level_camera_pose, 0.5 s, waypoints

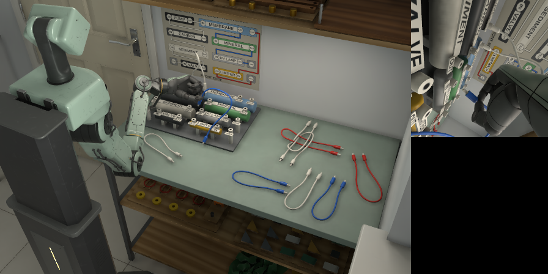R -54 1097 1546, 89 25 -39, 38 7 92, 0, tips 23 46 129, 25 63 131, 8 54 75, -13 52 67. Base. Camera 1249, -3 65 76, 100 4 0
R487774636589525461538507592000t500500500i500500500m500500500r500500500 B500500500

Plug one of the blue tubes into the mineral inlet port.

R497775653590525463536508593000t503525483i505478483
